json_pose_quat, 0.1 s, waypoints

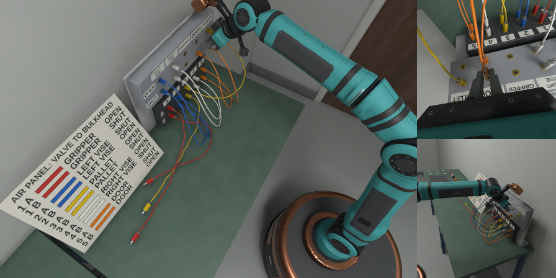R 882 -69 270, 64 8 -77, -12 99 0, 14. Camera 429 518 897, 29 -39 -87, -78 -62 2
{"arm": {"position": [0.882, -0.069, 0.270], "rotation": [0.342, -0.058, 0.938, 0.023], "gripper": 0.014}}

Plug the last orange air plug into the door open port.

{"arm": {"gripper": 0.000}}
